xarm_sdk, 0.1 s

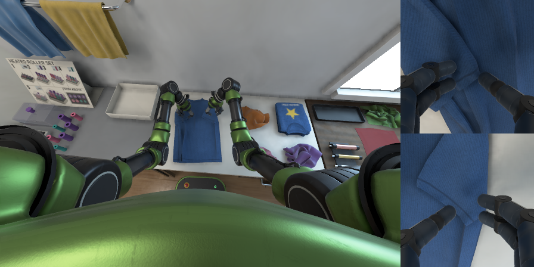R 577 -63 847, 0 0 -100, 32 -95 0, 26, tips 0 -22 145, 12 21 146, -12 21 147. L 565 125 821, 0 0 -100, -31 -95 0, 26, tips 0 22 146, 12 -21 146, -12 -21 146. Base. Head 3 66. Camera 94 3 1600, 40 2 -91, 5 -100 0
right.set_servo_cartesian([576.9, -62.7, 847.2, -179.9, -0.1, 18.6])
right.set_gripper_position(173)
right.move_thumb(0.0, -22.2, 145.4)
right.move_index(11.5, 20.5, 146.3)
right.move_middle(-11.5, 20.7, 146.7)
left.set_servo_cartesian([565.4, 124.9, 820.9, -179.9, 0.3, -17.9])
left.set_gripper_position(174)
left.move_thumb(0.0, 21.9, 145.5)
left.move_index(11.5, -21.4, 146.4)
left.move_middle(-11.5, -20.7, 146.3)
base.move(0.0, 0.0, 0.0)
head.move(2.8, 65.9)

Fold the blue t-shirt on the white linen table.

right.set_gripper_position(176)
right.move_thumb(0.0, -21.9, 145.4)
right.move_index(11.5, 20.9, 146.4)
left.set_servo_cartesian([563.6, 120.9, 809.2, -179.9, 0.2, -17.9])
left.set_gripper_position(172)
left.move_thumb(0.0, 22.1, 145.6)
left.move_index(11.5, -21.3, 146.5)
left.move_middle(-11.5, -20.2, 145.9)
base.move(0.1, 0.0, 0.0)
